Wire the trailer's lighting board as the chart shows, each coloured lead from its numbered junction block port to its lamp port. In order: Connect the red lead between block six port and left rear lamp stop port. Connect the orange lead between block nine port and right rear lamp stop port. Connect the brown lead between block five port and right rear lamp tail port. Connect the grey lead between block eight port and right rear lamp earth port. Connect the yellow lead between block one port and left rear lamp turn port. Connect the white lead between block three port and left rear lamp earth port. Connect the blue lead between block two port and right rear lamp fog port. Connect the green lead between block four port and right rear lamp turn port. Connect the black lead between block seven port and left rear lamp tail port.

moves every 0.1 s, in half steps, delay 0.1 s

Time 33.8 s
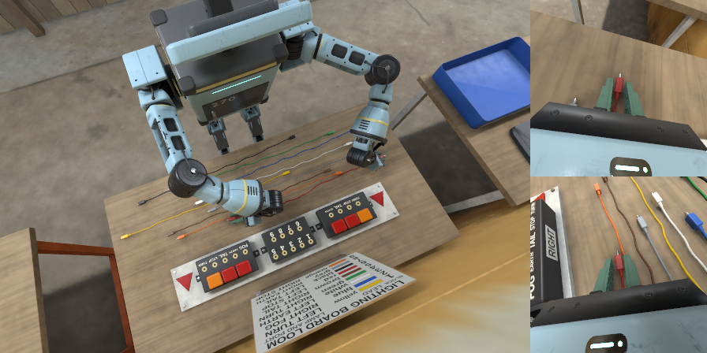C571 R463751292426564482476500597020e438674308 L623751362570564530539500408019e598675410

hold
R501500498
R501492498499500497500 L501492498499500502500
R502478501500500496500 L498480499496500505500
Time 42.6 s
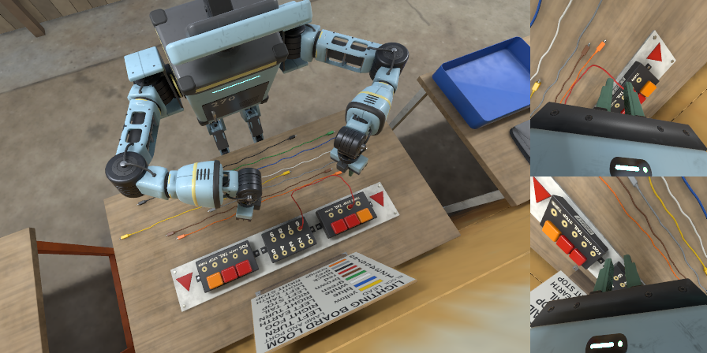C571 R474713288481596480504521598020e408651302 L570713330530595497570476433020e592656399

R423516485504484535500e485494500 L489516515525518478500e477490463
R423518485505484533500e482494501 L489518515527518479500
R423522485505486533500 L489522515527518479500
R422526484505486533500 L489528515525516478500e470490460
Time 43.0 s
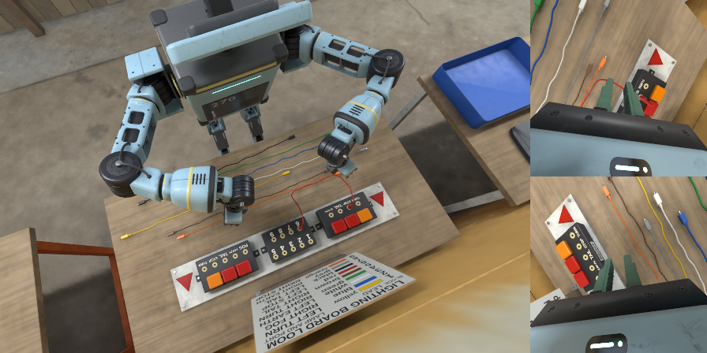C571 R457717285460589479487517598020e404651302 L568717333546588510556481419020e587655390

R422534482503484532500 L489534515525516478500e466486458
R421542482503484532500 L490540513524518480500e462494454
R420554483505484533500 L490556513526518481500e460502453
R422564482503484532500 L491566511524516480500e455518449
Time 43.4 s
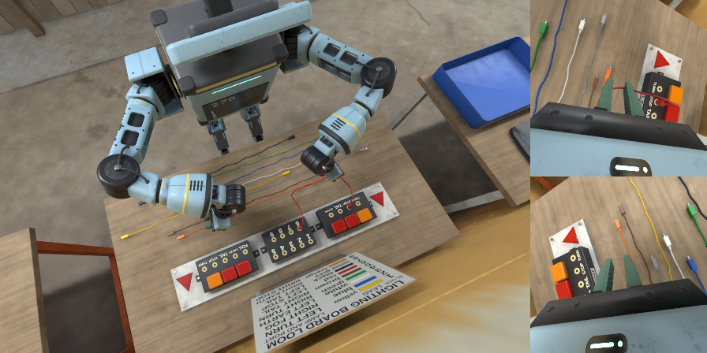C571 R440726281442578476472509596020e400655302 L566726336561577519542490410020e579653380

R429570483503486528500 L491570511522514481500e463536457
R440562486503490523500 L491564509517512486500e466542463
R455548488501492518500 L492550507513510491500
R470534493501494512500 L495536506508508493500
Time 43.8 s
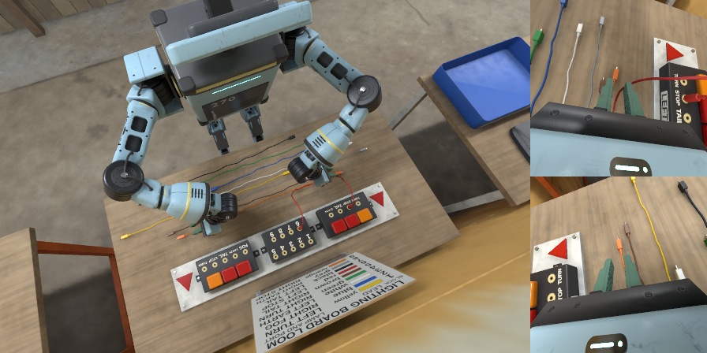C571 R426740278431566472463501593020e399662301 L564740338571567523532499405020e571661372

R482518496499496506500 L497520503504504495500
hold
hold
R502500501 L502500501500500500500
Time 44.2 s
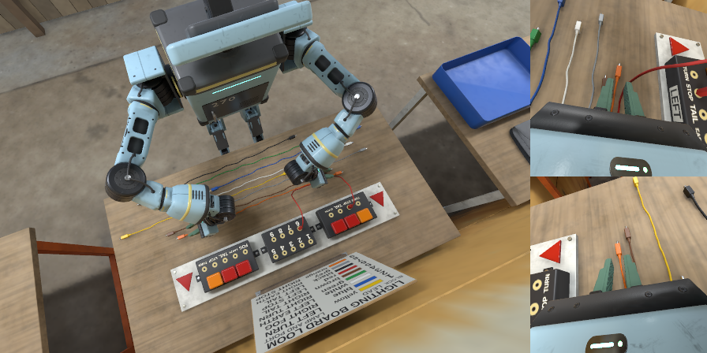C571 R424742277429564470461500592020e399663301 L563742339573565523530500405020e570663371

hold
L500500500
R498500499 L500500500
R489506495 L510506502
R478512490 L523512508
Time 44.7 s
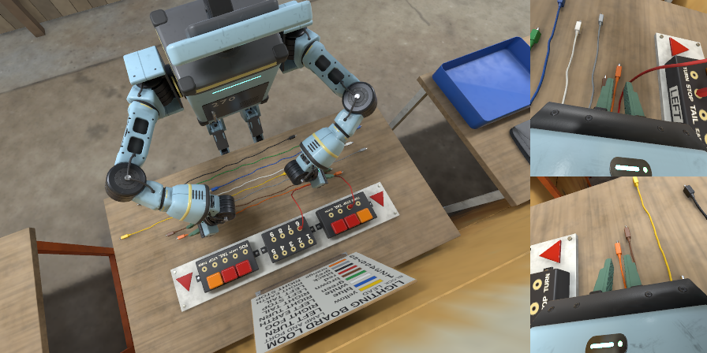C571 R423742277430564470461500592020e398664301 L564742339573565523530500405020e570664371

R469518486502500501500 L534518511
R464522483502498501500 L540522514
R465524484 L538524513
R472524489e488506501 L529526509500502500500
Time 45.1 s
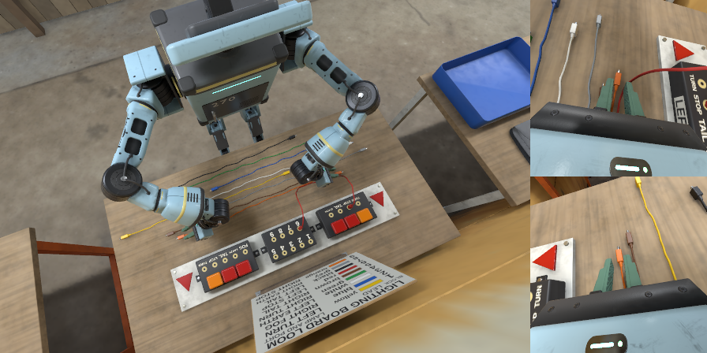C571 R417746274429564470461499592020e393666301 L571747342573564523530500405020e575666375

R484522493 L518522504
R491518496 L510518502
R496514498 L504514502
R500508500 L500510500
